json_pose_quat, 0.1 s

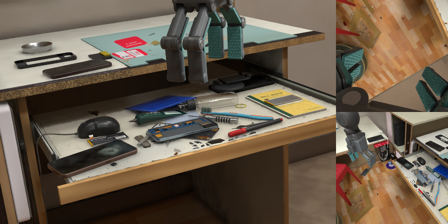R 436 -586 854, 0 1 -100, -13 -99 -1, 112. Camera 227 70 1035, 36 -87 -33, -93 -36 -8
{"arm": {"position": [0.436, -0.586, 0.854], "rotation": [0.003, -0.998, 0.065, 0.003], "gripper": 0.112}}

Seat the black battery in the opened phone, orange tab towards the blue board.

{"arm": {"position": [0.472, -0.623, 0.851], "rotation": [-0.001, -0.994, 0.109, 0.001]}}
